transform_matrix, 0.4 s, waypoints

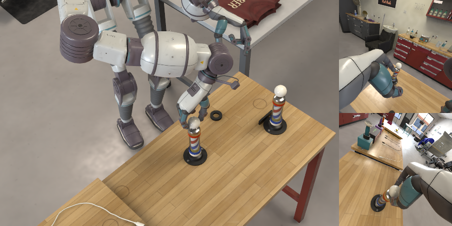R 738 -113 209, 0 0 -100, -2 -100 0, 22, tips 19 28 153, 22 85 155, 9 56 79. L 619 136 313, 62 -35 -71, -50 -87 0, 39, tips 21 -17 153, 21 -99 155, 9 -54 92. Base. Camera 1676 -664 1565, -57 28 -77, 51 86 -6
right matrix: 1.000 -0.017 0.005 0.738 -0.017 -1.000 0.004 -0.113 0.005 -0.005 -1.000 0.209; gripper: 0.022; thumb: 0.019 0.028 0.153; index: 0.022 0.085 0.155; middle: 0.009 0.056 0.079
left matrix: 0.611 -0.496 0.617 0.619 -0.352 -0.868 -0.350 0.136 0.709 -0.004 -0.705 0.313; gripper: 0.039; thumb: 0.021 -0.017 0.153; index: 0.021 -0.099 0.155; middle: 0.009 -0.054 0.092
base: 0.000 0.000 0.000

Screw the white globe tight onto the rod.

right matrix: 1.000 -0.017 -0.004 0.739 -0.017 -1.000 0.004 -0.111 -0.004 -0.004 -1.000 0.209; gripper: 0.008; thumb: 0.021 0.032 0.152; index: 0.023 0.081 0.154
left matrix: 0.611 -0.497 0.616 0.620 -0.352 -0.868 -0.350 0.136 0.709 -0.003 -0.705 0.313; gripper: 0.040; index: 0.022 -0.099 0.155; middle: 0.009 -0.055 0.092
